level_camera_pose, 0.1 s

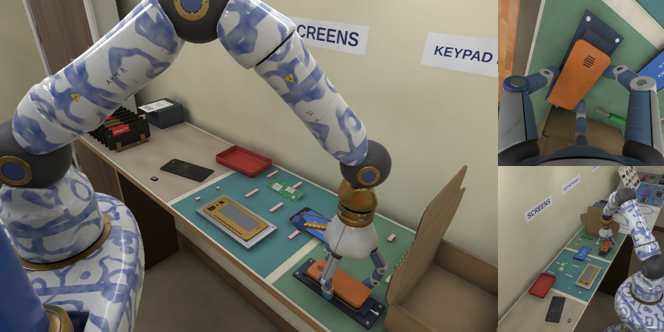R 171 510 434, -1 100 0, 71 0 70, 73, tips 0 -45 147, 38 22 146, -39 22 146. Base. Camera 1360, -1 51 86, 100 1 0
R543627359499600500571500570073t500500500i500500500m500500500 B500500500

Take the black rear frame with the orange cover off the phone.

R543629359500600500571500570074
